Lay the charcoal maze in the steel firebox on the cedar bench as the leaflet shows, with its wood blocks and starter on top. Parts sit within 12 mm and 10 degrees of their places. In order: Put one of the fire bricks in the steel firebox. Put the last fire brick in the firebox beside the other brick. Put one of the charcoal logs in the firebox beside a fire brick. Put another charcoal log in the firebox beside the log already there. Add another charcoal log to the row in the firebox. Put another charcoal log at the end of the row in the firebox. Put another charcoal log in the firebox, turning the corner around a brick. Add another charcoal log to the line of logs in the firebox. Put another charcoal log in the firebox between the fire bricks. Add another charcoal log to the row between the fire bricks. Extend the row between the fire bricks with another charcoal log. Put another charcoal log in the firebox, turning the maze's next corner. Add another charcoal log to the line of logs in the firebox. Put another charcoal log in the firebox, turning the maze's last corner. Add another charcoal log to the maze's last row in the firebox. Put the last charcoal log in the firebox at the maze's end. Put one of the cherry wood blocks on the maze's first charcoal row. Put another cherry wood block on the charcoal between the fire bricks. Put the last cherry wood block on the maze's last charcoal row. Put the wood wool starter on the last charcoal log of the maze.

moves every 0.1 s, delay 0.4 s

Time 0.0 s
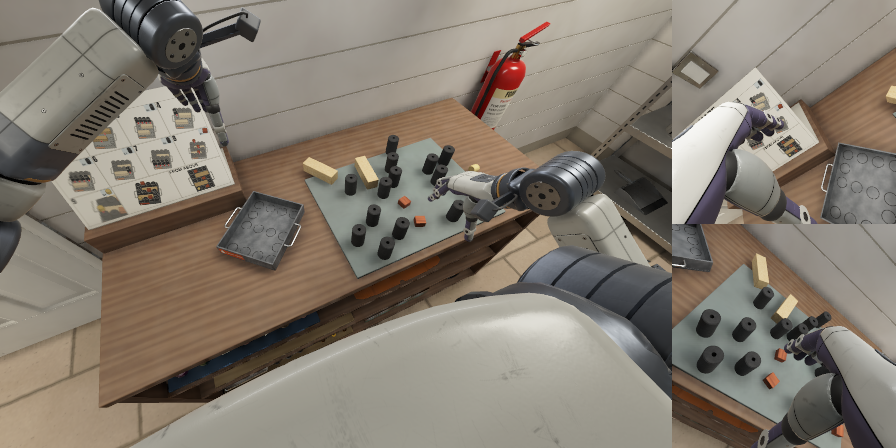C556 R561616336500600500457500590096t515488623i521606624m504606625r487607622l472604602e614603253 L442577363500600500544500410096t515512623i521394624m504394625r487393622l472396602e398557283 E475556

hold
B500498500
B500491498
B500481496
B500472495
B500464494
B500456492
B500449491
B501443490
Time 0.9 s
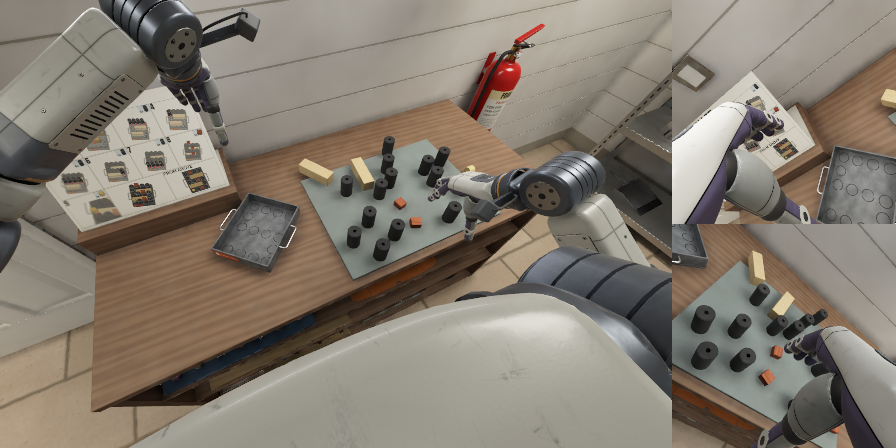C556 R561615336500600500457500590096t515488623i521606624m504606625r487607622l472604602e613603254 L442577363500600500544500410096t515512623i521394624m504394625r487393622l472396602e398557283 E475556

B502437489
B502434488
B502432487
B503431487
B504430487
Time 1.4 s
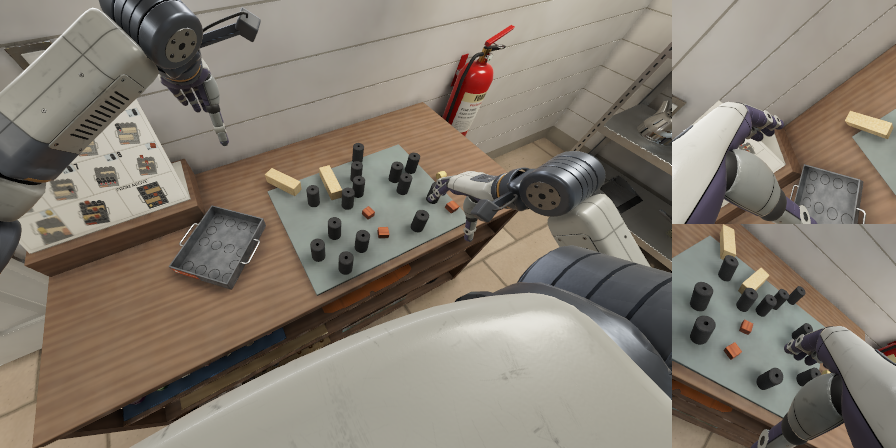C556 R561615336500600500457500590096t515488623i521606624m504606625r487607622l472604602e611603253 L442577363500600500544500410096t515512623i521394624m504394625r487393622l472396602e396557282 E475556

B505431488
B505433488
B505437488
B506442489
B506448491
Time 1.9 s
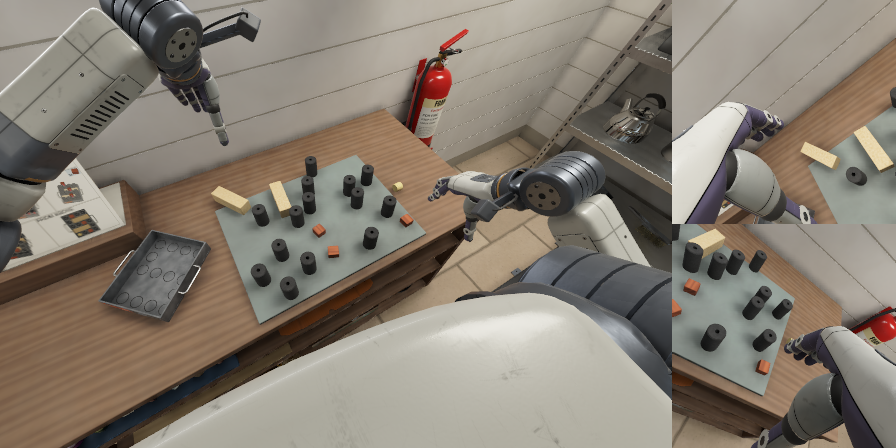C556 R561615336500600500457500590096t515488623i521606624m504606625r487607622l472604602e610603252 L442577363500600500544500410096t515512623i521394624m504394625r487393622l472396602e395557281 E475556

B505455492
B504462493
B504471494
B503480496
B501489498
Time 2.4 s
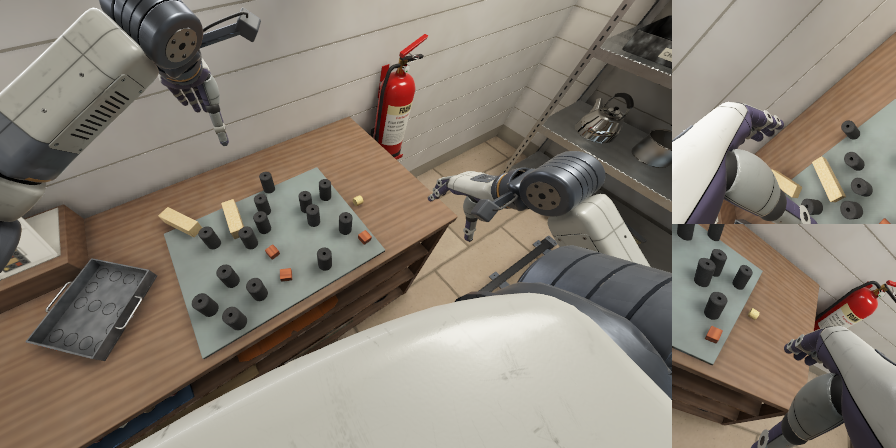C556 R561616336500600500457500590096t515488623i521606624m504606625r487607622l472604602e611603252 L442577362500600500544500410096t515512623i521394624m504394625r487393622l472396602e395557281 E475556

hold
hold
hold
hold
hold
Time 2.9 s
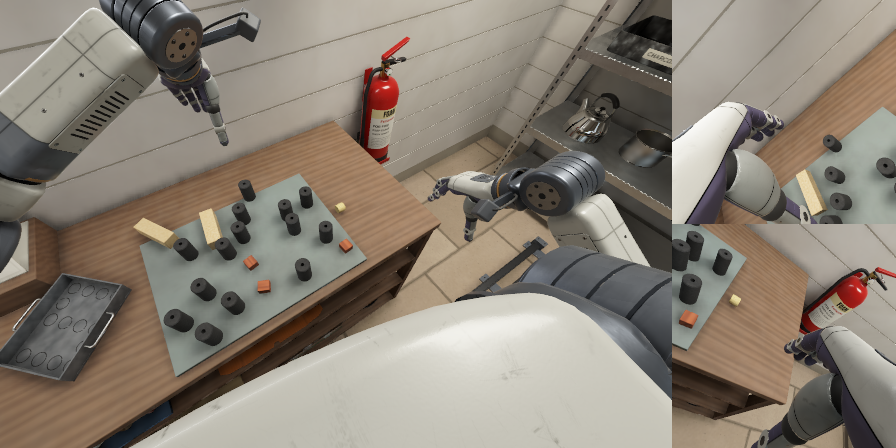C556 R561616336500600500457500590096t515488623i521606624m504606625r487607622l472604602e613603253 L442577362500600500544500410096t515512623i521394624m504394625r487393622l472396602e397557283 E475556

hold
Lr500501500
Li501500500m501500500r500518501l500505503
Li502500500r501548490l503533506
Li502500500m502500500r502563461l507560489
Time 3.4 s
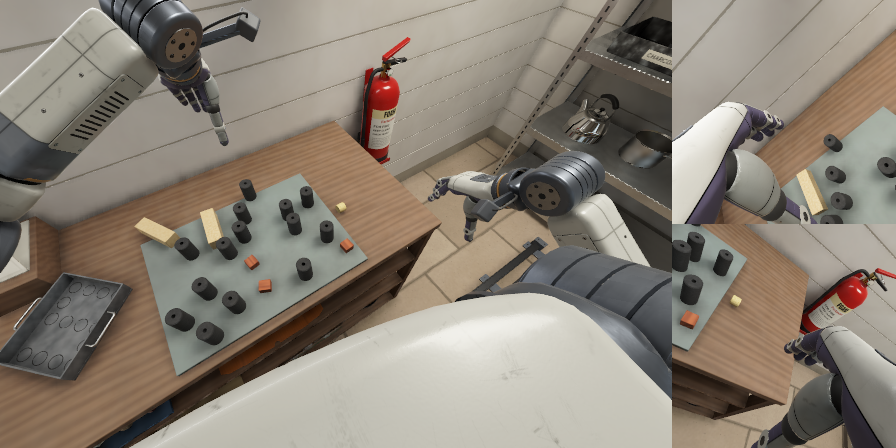C556 R561616336500600500457500590096t515488623i521606624m504606625r487607622l472604602e613603253 L442577363500600500544500410096t515512623i521394624m504394625r487393622l472396602e398557283 E475556

Lr502544449l507557460
Lr501518458l502530455
Ll501505469
Lr501500494l501499489
Lr501500498l501500496 E501500
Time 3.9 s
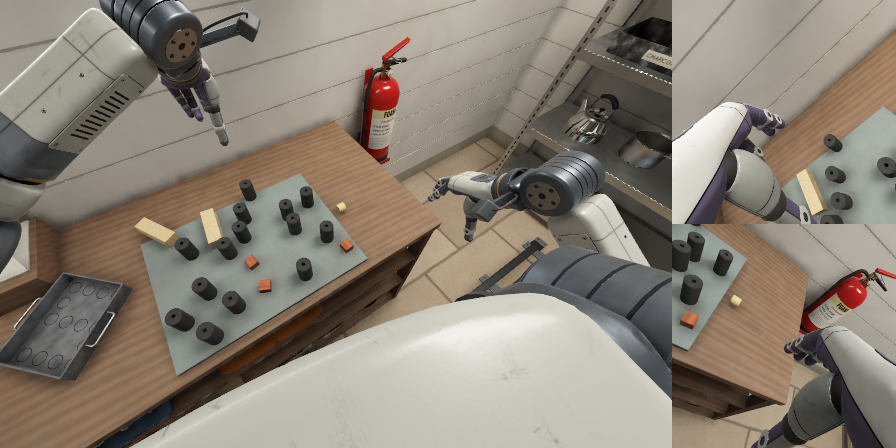C556 R561616336500600500457500590096t515488623i521606624m504606625r487607622l472604602e614603253 L442577363500600500544500410096t515512623i523395624m506394625r489453598l477445602e398557283 E475556

Lr500500498 E516498
E545495
E579491
E605489
E613488
